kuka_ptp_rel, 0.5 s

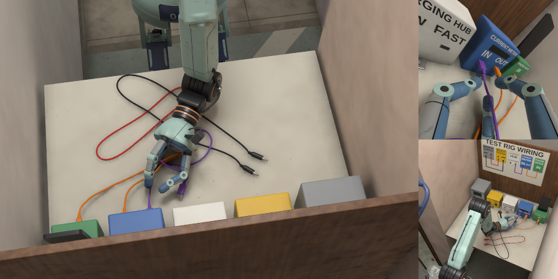R joints 1 46 119 -146 73 -105, 581 -141 50, 82 -54 -19, -51 -84 20, 26, tips 0 -20 147, 17 10 146, -20 11 147. Torso joints 266. Base. Camera 1126 -98 1328, -44 6 -90, 16 99 -1

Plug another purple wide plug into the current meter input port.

GRIP(22.8)
SET_middle({middle_x 1.4, middle_y -0.8, middle_z 0.1})
